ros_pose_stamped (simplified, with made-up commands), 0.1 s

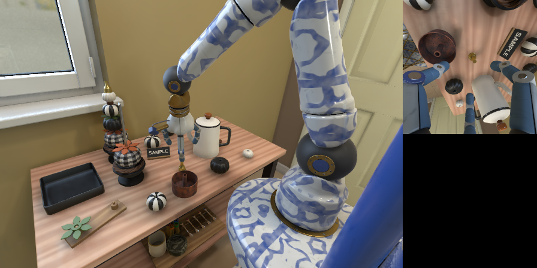R 443 118 893, 18 -18 -97, 80 -54 25, 87, tips 0 -52 147, 45 26 147, -45 26 147. Base. Camera -49 442 1258, 68 -56 -47, -62 -78 4
pose: {position: {x: 0.4431, y: 0.1179, z: 0.8931}, orientation: {x: 0.876, y: 0.464, z: 0.039, w: 0.121}}
gripper: {position: 0.0872}
thumb: {thumb_x: 0.0000, thumb_y: -0.0515, thumb_z: 0.1467}
index: {index_x: 0.0448, index_y: 0.0258, index_z: 0.1469}
middle: {middle_x: -0.0447, middle_y: 0.0258, middle_z: 0.1468}
base: {forward: 0.0000, left: 0.0000, turn_left: 0.000}

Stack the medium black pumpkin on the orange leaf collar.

pose: {position: {x: 0.4333, y: 0.0973, z: 0.8840}, orientation: {x: 0.910, y: 0.390, z: 0.029, w: 0.138}}
gripper: {position: 0.0877}
thumb: {thumb_x: 0.0000, thumb_y: -0.0517, thumb_z: 0.1467}
index: {index_x: 0.0451, index_y: 0.0259, index_z: 0.1470}
middle: {middle_x: -0.0450, middle_y: 0.0259, middle_z: 0.1468}
base: {forward: 0.0000, left: 0.0001, turn_left: 0.000}
